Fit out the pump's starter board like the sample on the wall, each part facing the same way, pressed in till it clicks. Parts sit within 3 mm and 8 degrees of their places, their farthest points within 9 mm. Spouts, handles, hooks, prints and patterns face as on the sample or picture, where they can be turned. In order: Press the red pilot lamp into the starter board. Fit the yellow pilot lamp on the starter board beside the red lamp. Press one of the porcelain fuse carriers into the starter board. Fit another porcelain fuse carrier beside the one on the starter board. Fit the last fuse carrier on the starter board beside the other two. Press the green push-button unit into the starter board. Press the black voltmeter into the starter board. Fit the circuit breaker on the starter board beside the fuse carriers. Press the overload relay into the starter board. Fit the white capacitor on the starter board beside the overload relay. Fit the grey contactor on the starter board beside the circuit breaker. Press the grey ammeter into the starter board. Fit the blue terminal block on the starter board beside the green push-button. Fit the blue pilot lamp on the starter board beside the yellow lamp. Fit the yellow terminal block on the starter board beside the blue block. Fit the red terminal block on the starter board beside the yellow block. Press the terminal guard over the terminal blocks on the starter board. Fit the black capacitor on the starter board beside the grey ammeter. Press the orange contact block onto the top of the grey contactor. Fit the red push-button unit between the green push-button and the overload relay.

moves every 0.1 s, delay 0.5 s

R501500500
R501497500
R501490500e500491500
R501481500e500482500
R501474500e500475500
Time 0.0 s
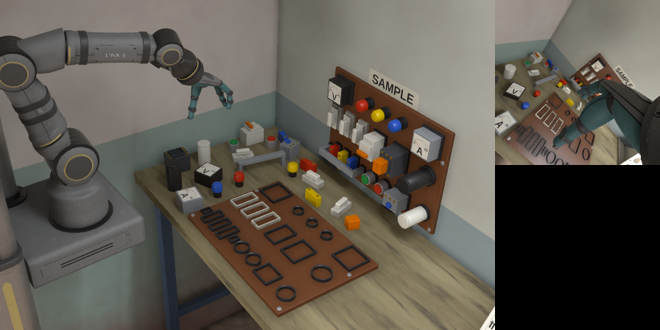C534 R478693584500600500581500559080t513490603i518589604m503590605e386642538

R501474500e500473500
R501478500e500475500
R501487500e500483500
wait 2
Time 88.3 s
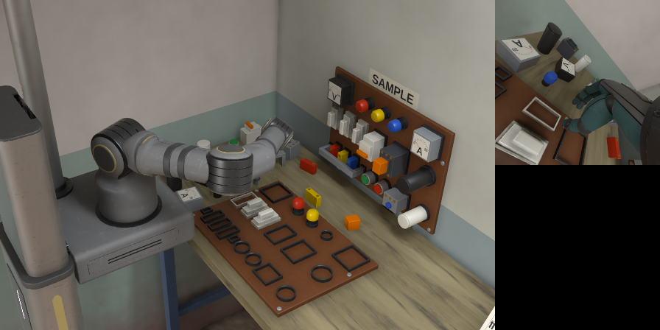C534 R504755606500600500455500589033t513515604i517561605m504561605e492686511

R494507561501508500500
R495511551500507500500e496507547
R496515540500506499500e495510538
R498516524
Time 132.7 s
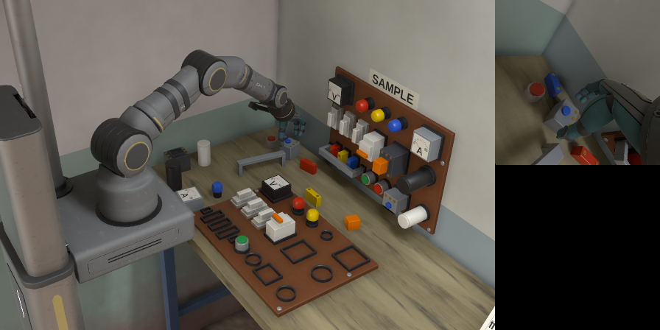C534 R533759660500600500564500577063t513501605i517576605m503578605e476670586

R500503499t500504500i501500500m500495500
Rt500504500i500501500m500495500
R500501499t500504500i500501500m500499500
Rt500510499i500493499m500497499
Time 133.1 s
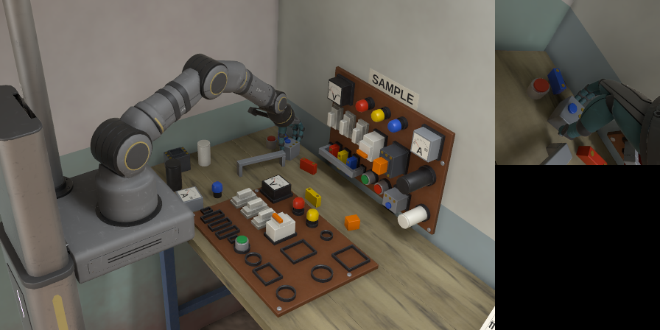C534 R532764660500600500564500577052t513506605i517569605m503572605e477673586

Rt501520497i500486498m500493498
Rt502529493i499481496m500490497
Rt502528494i499482497m500490498
Rt502529493i499480496m500488498
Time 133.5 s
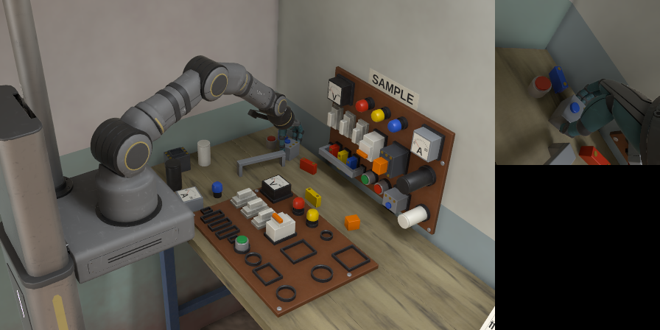C534 R532765660500600500564500577047t513509605i518569605m503567606e477674587

hold
hold
R501493499
R501485499
R501471497500499500500
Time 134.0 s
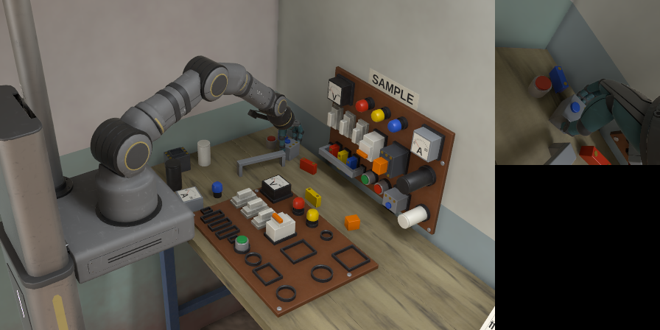C534 R532765660500600500564500577043t513511604i517566605m503567605e477674587

R499460493500498500500
R497456479500494500500
R495459464500489500500
R493466449500485500500
R491473439500482500500
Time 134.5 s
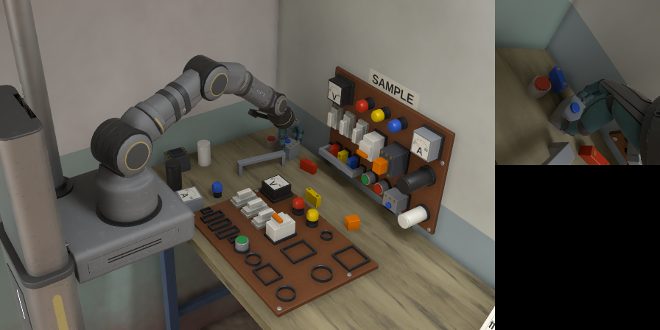C534 R533764659500600500564500577043t513511605i517566605m503566605e477673586

R490479435500481501500
R489483433500481501500
R489486432500481500500
R489488431500481500500
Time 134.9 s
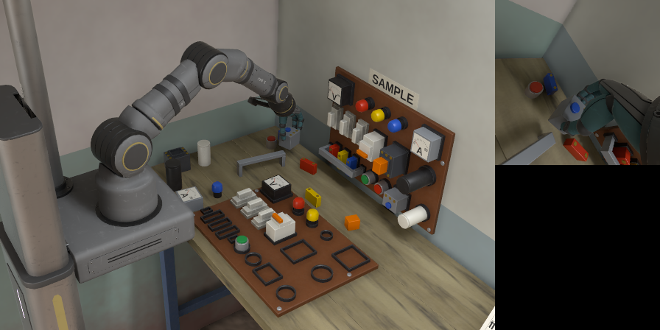C534 R532751654500600500559500580042t513511605i517566605m503566605e478661579

R489490431500481500500
R489492431500481501500t501530492i500481496
R489494431500481501500
R490495431500481501500
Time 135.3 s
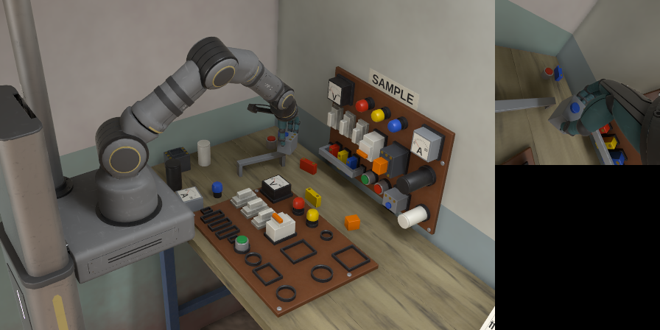C534 R529743633500600500541500591042t513511605i517566605m503566605e483651556

R490497431501481501500
R490498431501481500500
R489500431500481500500
R489501431500481501500
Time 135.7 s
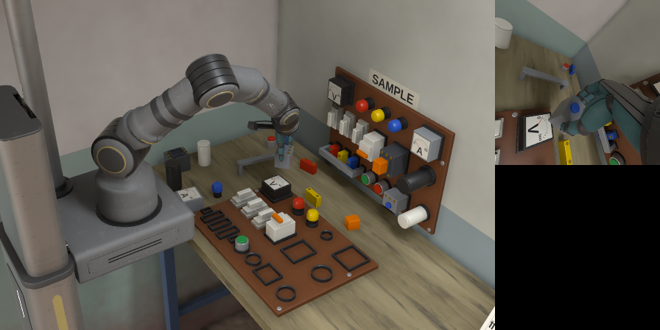C534 R525740609500600500521500598042t513511605i517566605m503566605e484649531

R489502431500481501500
R490503431500481501500e478515467
R490505431500481501500
R490507431500481501500
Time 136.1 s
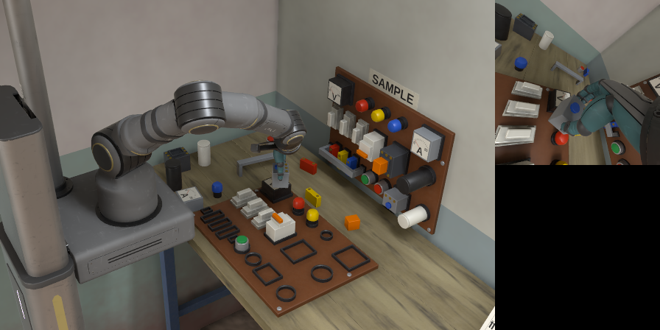C534 R521739586500600500498500600042t512511604i517566605m503566606e478653510

R490510432500482500500
R490513435499482500500
R491518443499485500500
R492522453499488501500
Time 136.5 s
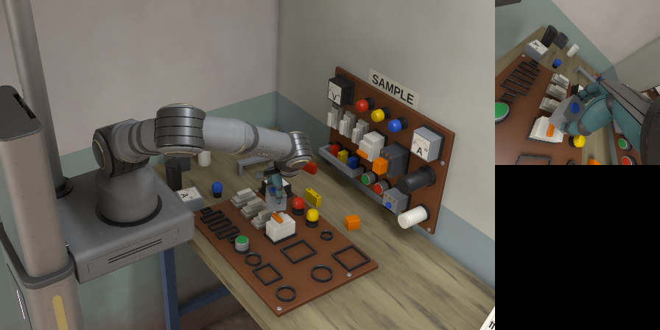C534 R518740562500600500476500597042t512511604i517566605m503566606e470657497

R495527469500493501500
R497531484
R499527495
R500520499
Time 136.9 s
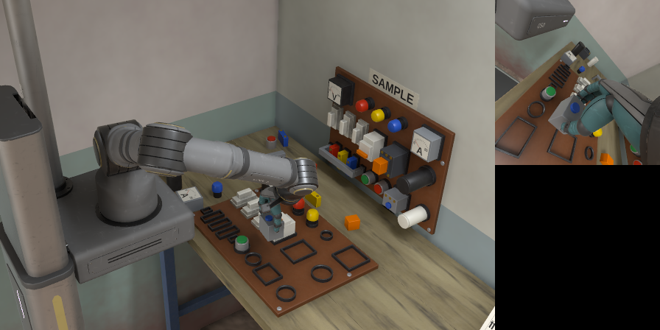C534 R514744537501600500453500588042t512511604i517566605m503566606e463663489

R500511500
hold
hold
R501499501
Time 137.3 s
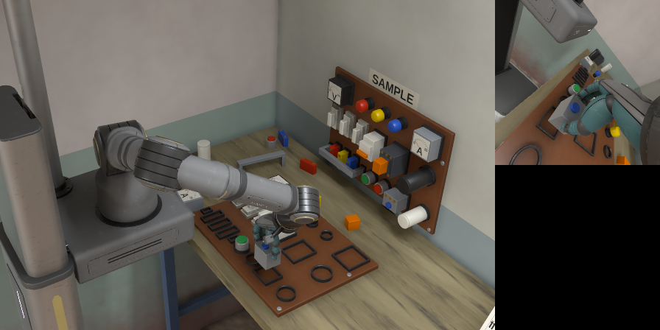C534 R512754526500600500446499584042t512511604i517566605m503566606e464669487

hold
hold
hold
hold
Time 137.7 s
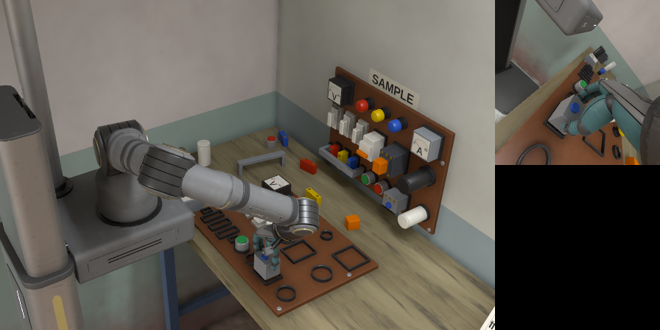C534 R512758526500600500446500584042t512511604i517566605m503566606e465670486

R500499502
hold
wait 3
R500499500501500499500
R500500500502500497500
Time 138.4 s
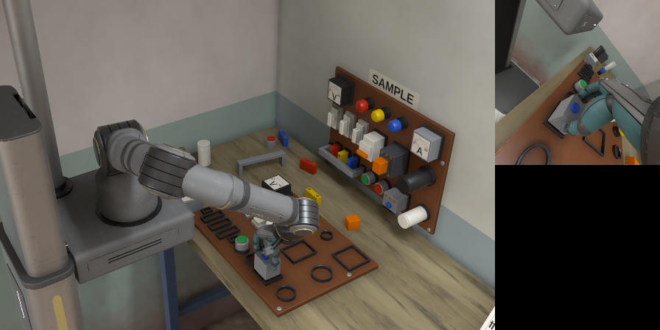C534 R512758526500600500446500584042t512511604i517566605m503566606e465670486

R500502500
R500505500
R500506500
R501506500
R500506500
R500507500
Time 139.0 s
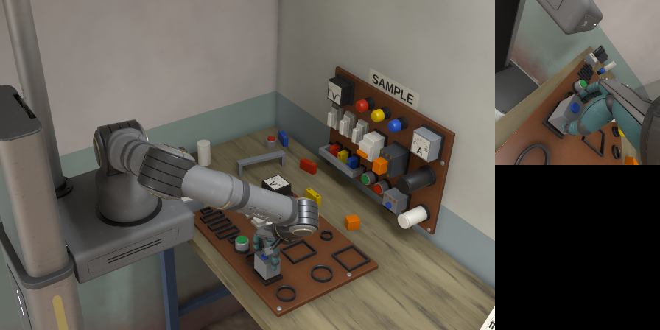C534 R512758526501600501446500584042t512511604i517566605m503566606e465670486

R500508500
R501509500
R501510501
R501512501
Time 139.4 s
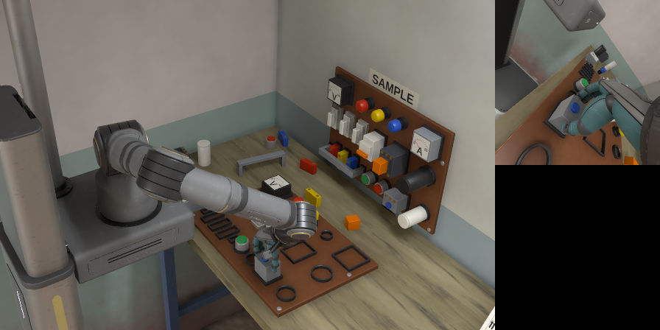C534 R512760526502600502446500584042t512511604i517566605m503566606e465671486

R501513501
R501514501
R500514500
R500515500
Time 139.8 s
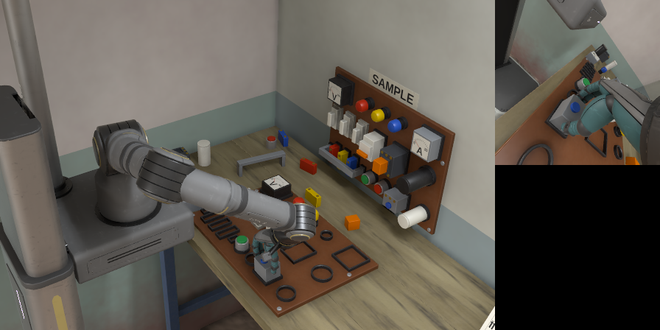C534 R512761526503600502446500584042t512511604i518566605m503566605e465672486

R501499500
hold
hold
hold
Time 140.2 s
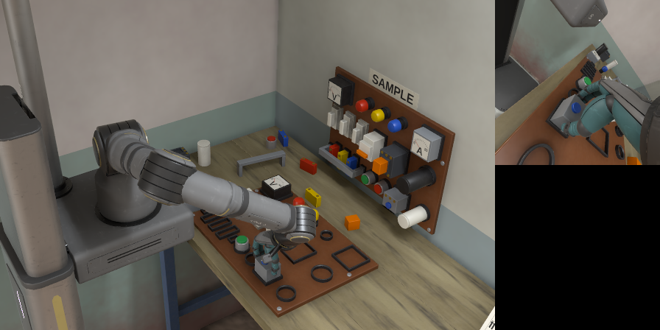C534 R512762527503600502446500584042t512510604i517565605m503566605e465673486

hold
hold
R500501500t502520497i500488498m500493498
R500498500t500505500i500497500m500498500
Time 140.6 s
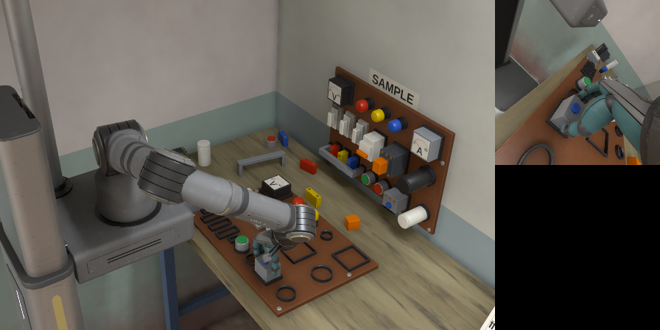C534 R512762527503600502446500584043t512510604i517565605m503566605e465673486

R500490500t500499500i500501500m500501500
R500482501t500499500i500501500m500501500
R498475506t500499500i500502500m500502500
R495475514t500498500i500502500m500502500
R490481529t500494500i500506500m500506500
R486488543t501495500i500506500m500506500
R481492556500500501500t501498500i500505500
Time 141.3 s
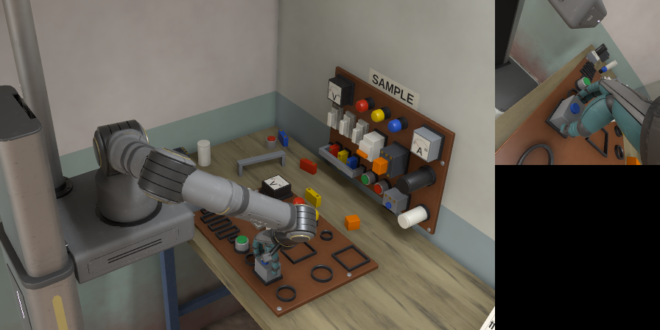C534 R512761527502600502446500584045t512508604i518566605m503567606e465672486

R479494563
R478496566m501501500e515491514
R477497567e519493517
R477497567500500500500e522494521
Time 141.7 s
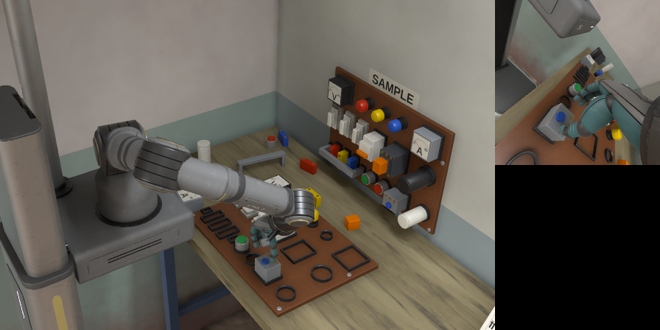C534 R511753531503600502446500584051t512506604i518569605m503570605e463666487

R477497567
R477497567500500501500
R477498567
R477498567
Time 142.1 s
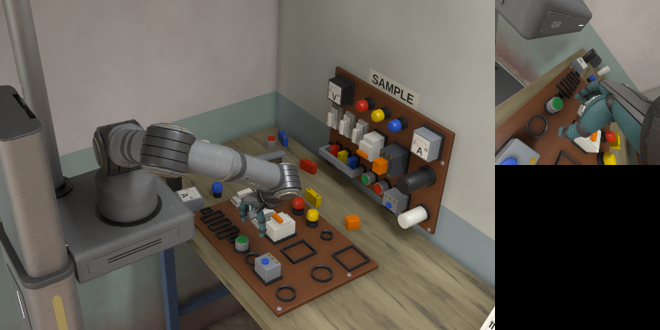C534 R504751551502600501446500584058t513504604i518574605m503574605e466662491

R477498568
R477498568
R478499567
R478499567
